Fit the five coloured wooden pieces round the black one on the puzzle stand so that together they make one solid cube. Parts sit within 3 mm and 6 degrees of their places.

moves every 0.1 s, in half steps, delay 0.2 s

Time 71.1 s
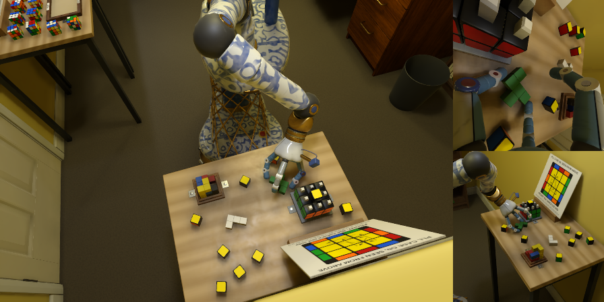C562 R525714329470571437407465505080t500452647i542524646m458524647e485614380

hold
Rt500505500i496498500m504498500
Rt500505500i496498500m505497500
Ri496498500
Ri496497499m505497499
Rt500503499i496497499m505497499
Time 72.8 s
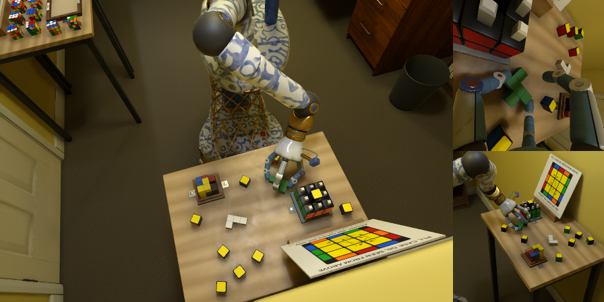C562 R525712329470571436407465505062t500459646i530517645m465522647e485613381

R500474500
R500484500
hold
hold
hold
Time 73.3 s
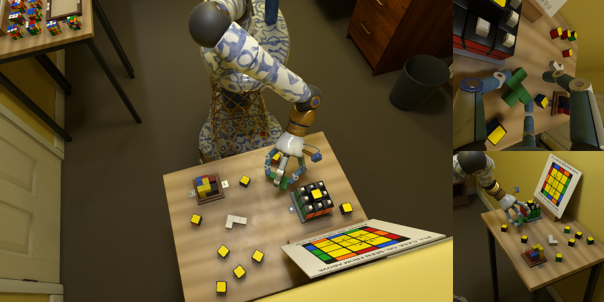C562 R525706329470571436406465505062t500459646i530517645m464522647e483609383

R500482500
R502462501500496500500
R506436505500486500500
R513420510500474500500e472438549
R521418516500462500500e463436558
R527428519501454498500e459442563
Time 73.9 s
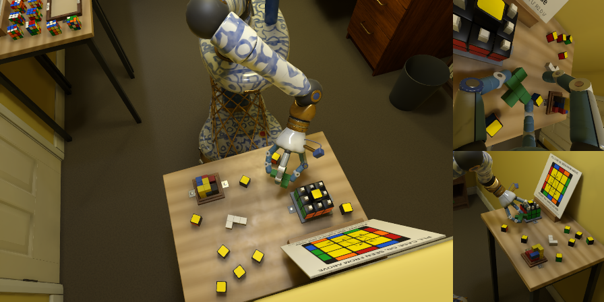C562 R526698329473571435406465501062t500459646i530517645m464522647e482603387

R530446520501450498500e461454557
R532462521500450500500e461468548
R533480519500448500500
R533490519501448498500
R533500519501448498500
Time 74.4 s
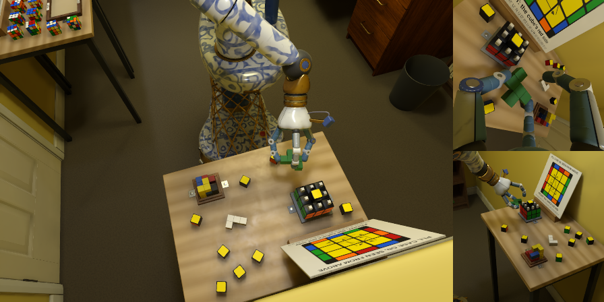C562 R534682334500571430413465464062t500459646i530517645m464522647e472590401

R533510519501448498500
R533526519501448498500
R533540519501448498500e461540478
R534560517501448498500e461562461
R530578516500452500500e466576450
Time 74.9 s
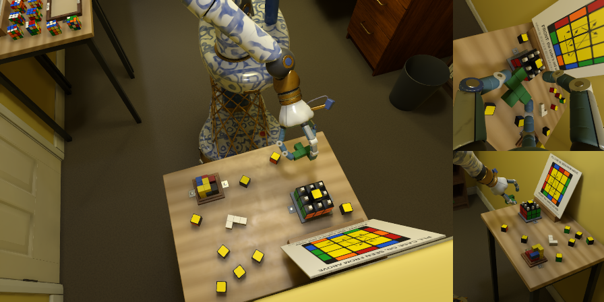C562 R543683340532571438438466429062t500459646i530517645m464522647e463590405

R523592512500462500500e472588446
R516592509500474500500e476592450
R508578506503486499500e482580461
R503558503e488560473
R499536502500500500500
